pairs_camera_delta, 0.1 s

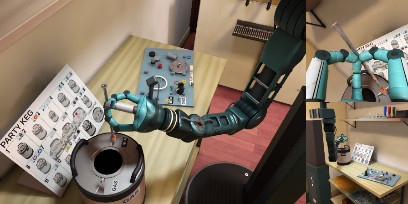R -129 13 695, -97 -18 17, 12 25 96, 1, tips 0 -6 135, 12 7 135, -5 3 136. Base. Camera 1705, 0 -68 -73

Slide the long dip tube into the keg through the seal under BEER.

position x=+0 y=+3 z=+3 rotation rx=+0.0 ry=+0.0 rz=-0.1 grip=+10 thumb thumb_x=+0 thumb_y=+17 thumb_z=-14 index index_x=-23 index_y=-13 index_z=-21 middle middle_x=+23 middle_y=-13 middle_z=-24
